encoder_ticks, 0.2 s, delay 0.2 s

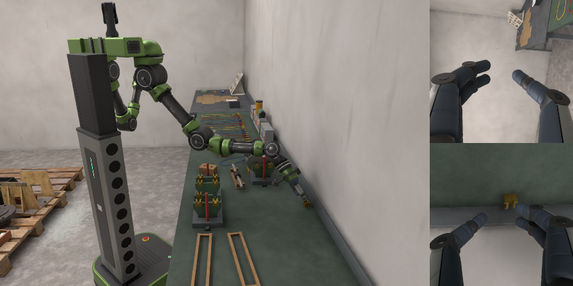R joints 70 36 58 -28 -53 -99, 330 -908 933, 39 -33 -86, 65 76 0, 40, tips 0 -29 145, 12 28 147, -12 28 146. L joints 25 15 132 0 -98 0, 604 461 1261, 91 42 -2, -2 -1 -100, 31, tips 0 24 145, 12 -24 146, -12 -23 146. Torso joints 679. Base. Camera -742 -1408 1600, 68 64 -35, 68 -73 -2
2841,2459,2706,1734,1450,921,40,0,-29,145,12,28,147,-12,28,146,2331,2221,3548,2048,932,2047,31,0,24,145,12,-24,146,-12,-23,146,679,0,0,2048

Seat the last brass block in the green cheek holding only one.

2807,2507,2628,1692,1456,992,40,0,-29,145,12,28,147,-12,28,146,2331,2221,3548,2048,932,2047,31,0,24,145,12,-24,146,-12,-23,146,679,0,0,2048
